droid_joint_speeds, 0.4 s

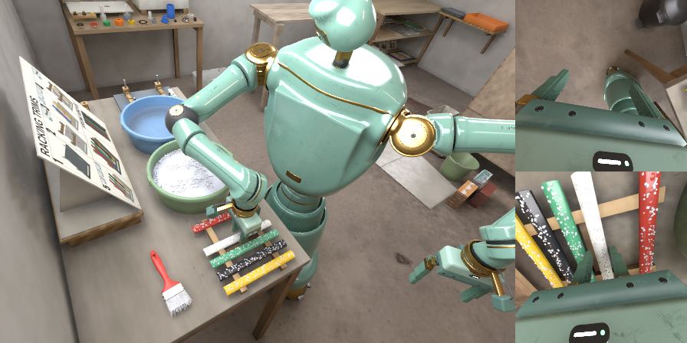R joints 81 14 -87 99 -145 111 69, 439 -5 818, 0 0 -100, -35 -94 0, 32. L joints 42 120 -47 130 124 -76 59, 300 470 936, 1 0 -100, 34 -94 0, 110. Torso joints 255. Base. Camera 823 216 1520, -63 -33 -70, -59 79 15

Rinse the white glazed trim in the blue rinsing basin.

[-0.05, -0.01, -0.02, -0.03, -0.03, -0.05, 0.01, 0.71, 0.00, 0.00, 0.00, 0.00, 0.00, 0.00, 0.00, 0.00, 0.000, 0.000, 0.000, 0.000]
